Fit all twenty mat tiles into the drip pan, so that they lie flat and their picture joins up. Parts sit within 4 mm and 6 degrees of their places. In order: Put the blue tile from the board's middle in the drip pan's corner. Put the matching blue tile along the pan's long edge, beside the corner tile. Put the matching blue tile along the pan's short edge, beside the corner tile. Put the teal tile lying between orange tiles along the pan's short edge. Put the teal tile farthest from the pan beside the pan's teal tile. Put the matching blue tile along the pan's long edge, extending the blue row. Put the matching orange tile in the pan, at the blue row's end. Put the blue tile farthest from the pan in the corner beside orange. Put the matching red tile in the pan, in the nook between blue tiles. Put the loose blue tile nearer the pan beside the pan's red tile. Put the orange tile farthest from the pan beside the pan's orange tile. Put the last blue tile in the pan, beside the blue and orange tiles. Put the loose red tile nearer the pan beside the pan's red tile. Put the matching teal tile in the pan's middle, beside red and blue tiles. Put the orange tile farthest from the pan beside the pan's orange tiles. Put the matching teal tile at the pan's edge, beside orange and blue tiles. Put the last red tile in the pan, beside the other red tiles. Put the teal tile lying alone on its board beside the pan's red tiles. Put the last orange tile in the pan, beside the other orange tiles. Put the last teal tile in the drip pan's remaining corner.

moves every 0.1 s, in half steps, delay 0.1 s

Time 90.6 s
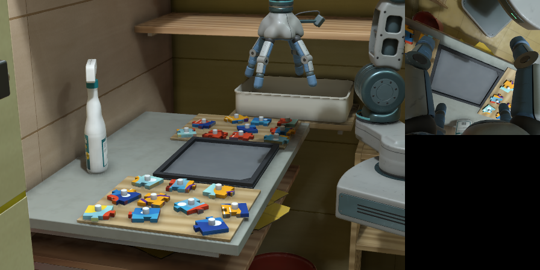C517 R542592665500600500436500423160t500407658i593500658m500593658r407500658e613535669

hold
R500494500
R500480500e500482500
R500464500e500464500
R500452500e500454500
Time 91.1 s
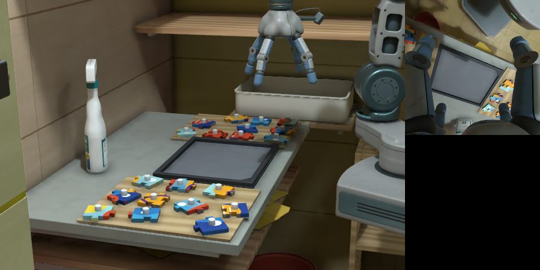C517 R542589665500600500436500423160t500407658i593500658m500593658r407500658e612534669

R500450500e500454500
R500458500e500454500
R500472500e500468500
hold
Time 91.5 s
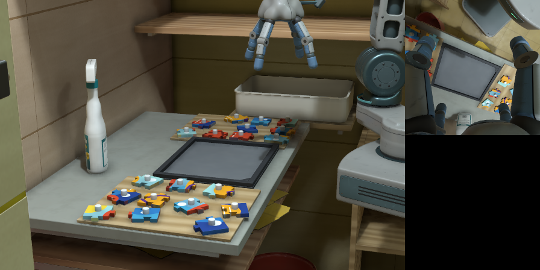C517 R542580665500600500436500423160t500407658i593500658m500593658r407500658e612524669

R500500500
hold
hold
hold
B504500502
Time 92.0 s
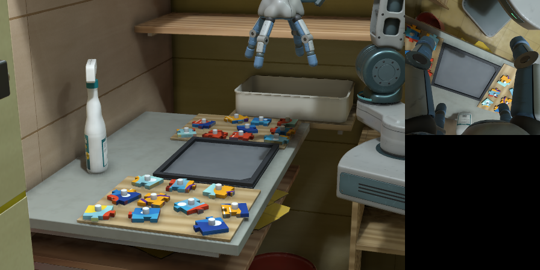C517 R542579665500600500436500423160t500407658i593500658m500593658r407500658e613523669

B515500510
B530501521
B542501529
B544501529
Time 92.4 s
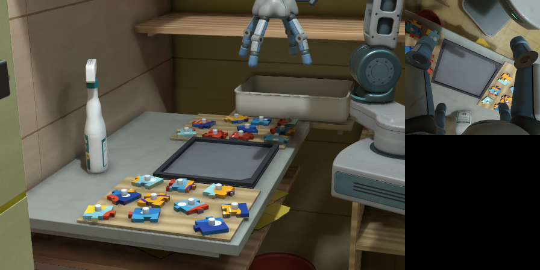C517 R536579666500600500438500421160t500407658i593500658m500593658r407500658e606523673

B537501523
B523500515
hold
hold
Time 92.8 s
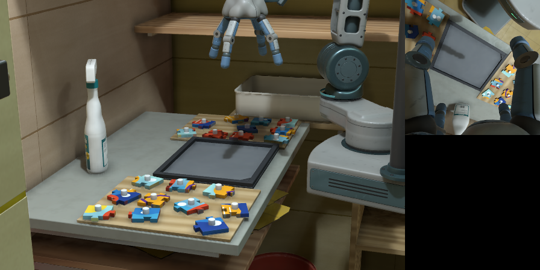C517 R519579669500600500444500417160t500407658i593500658m500593658r407500658e590523681

hold
hold
hold
hold
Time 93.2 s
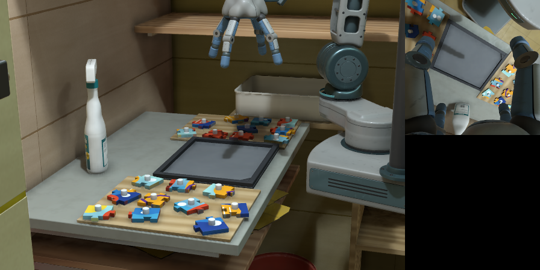C517 R520579669500600500444500417160t500407658i593500658m500593658r407500658e590523681

R503496507501506502500e505506487
R507496512503512501500e512514467
R514494518503522503500e518520445
R521490526506532504500e518520434
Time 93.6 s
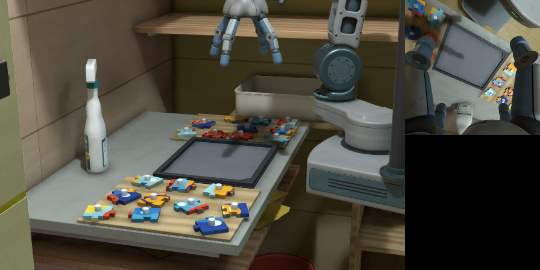C517 R521579671499600500441500419160t500407658i593500658m500593658r407500658e591524678

R531484537507544506500e518520430
R535480548508556508500
R538478556508562510500
R542478560509564511500
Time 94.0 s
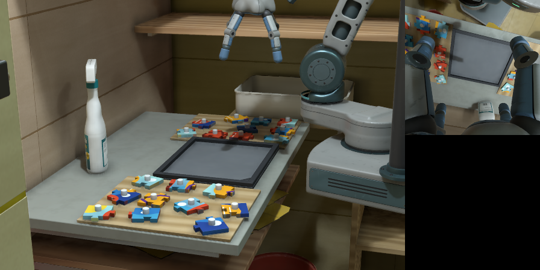C517 R526576678495600505419499441160t500407658i593500658m500593658r407500658e596528665

R542480559507564512500
R542478559506564515500
R540478555506562515500
R536482550505554513500
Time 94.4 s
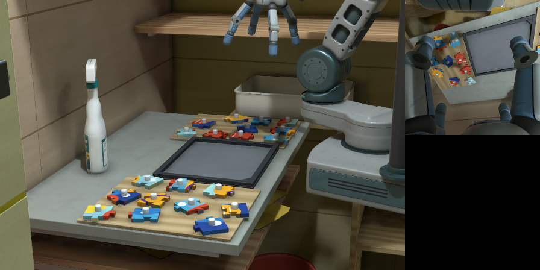C517 R534572691490599513402492483160t500407658i593500658m500593658r407500658e599532654

R526486537505540511500
R517490525503526507500
R510494513502514504500
hold
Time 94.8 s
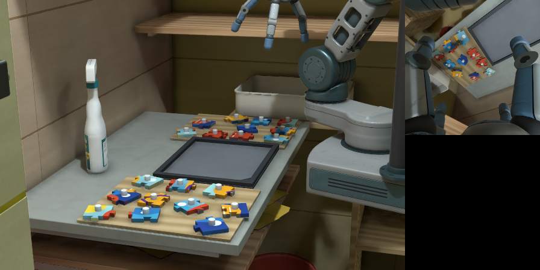C517 R539569700486597519402484513160t500407658i593500658m500593658r407500658e599534648

hold
R500500500500500500500
hold
hold
R500508504498502501500t500506500i494500500m500494500r506500500
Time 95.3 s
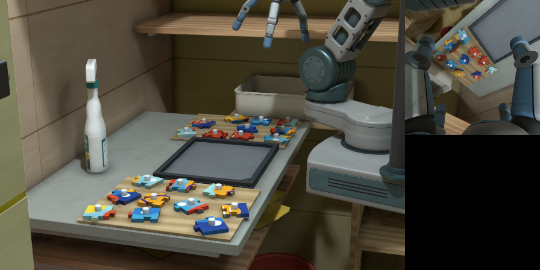C517 R540569700486597519403483516160t500407658i593500658m500593658r407500658e599534648

R498518510497504499500t500512500i488500500m500488500r512500500
R494528518497506499500t500511500i489500500m500489500r511500500
R489534522497508499500t500511499i489500499m500489499r511500499
R490538524496508500500t500511500i489500500m500489500r511500500e410494455
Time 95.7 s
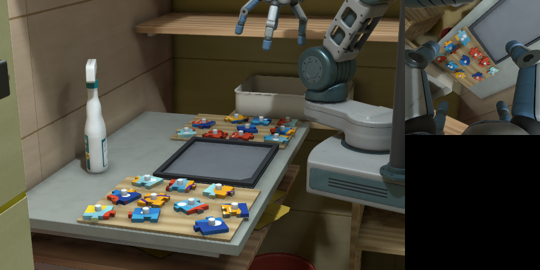C517 R539572702487597518403484519146t500418658i583500658m500583658r417500658e595533645

R490538524496508500500t500511500i489500500m500489500r511500500e400490453
R493538525496510500500t500512500i488500500m500488500r512500500e398486453
R493540525496510500500t500511500i489500500m500489500r511500500e419480466
R495540524497510497500t500512500i489500500m500489500r511500500e454480489
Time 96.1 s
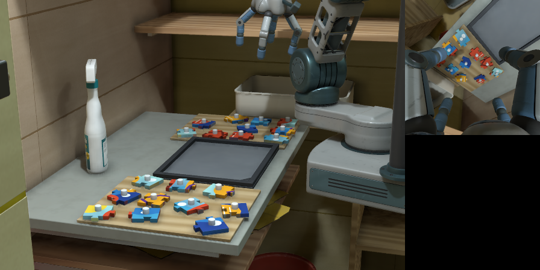C517 R537581707488598515404485525120t500432658i570500658m500570658r430500658e575531636

R498540527497510497500t500512500i489500500m500489500r511500500e480482508
R494552533497514497500t500512500i489500500m500489500r511500500
R488574548495520498500t500512500i488500500m500488500r512500500
R481594560491522495500t500512500i488500500m500488500r512500500
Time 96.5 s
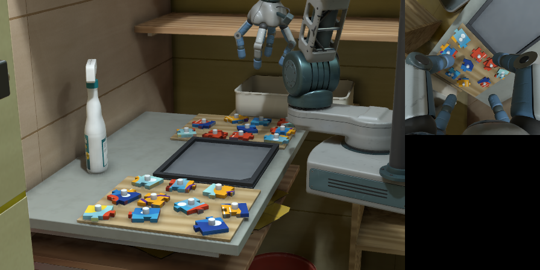C517 R535590713491599512406487533091t500447658i557500658m500557658r443500658e568527638

R479602565490524496500t500512500i488500500m500488500r512500500
R479602565491524495500t500513500i487500500m500487500r513500500
R479600565491524495500t500513500i487500500m500487500r513500500
R480596560494522496500t500513500i487500500m500487500r513500500
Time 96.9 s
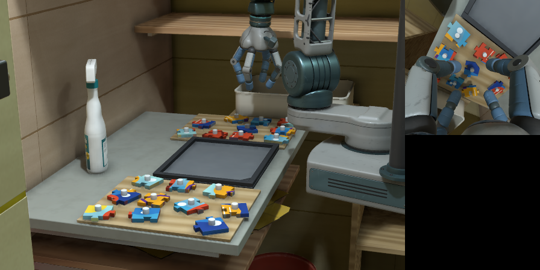C517 R532611725496600506413493549061t500463658i543500658m500543658r457500658e561523659

R482588555494522496500t500512500i487500500m500487500r513500500
R485568543495516498500t500506500i487500500m500487500r513500500
R489544531497510499500t500504498i494500498m500494498r506500498
R496524517500506500500t500513494i481500491m500481491r519500491
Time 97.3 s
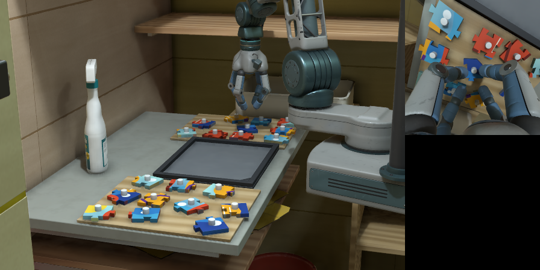C517 R528628736500600500421500561031t500477658i527500658m500527658r473500658e553526680

R498508505t500504499i494500498m500494498r506500498
R498502501t500509496i484500493m500484493r516500493
Rt500513492i478500487m500478487r522500487
Rt500493503i507500504m500507504r493500504
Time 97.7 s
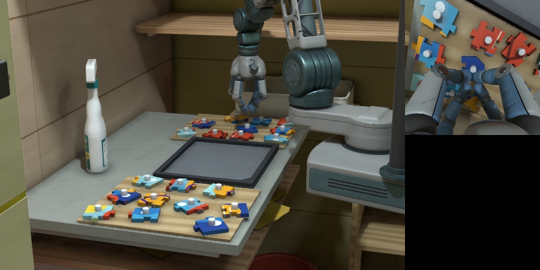C517 R527632738500600500422500563010t500485654i514500653m500514653r486500653e552527683

R500500500m500511506
R498514501500502500500
R498530501500504500500
R498540501500504500500
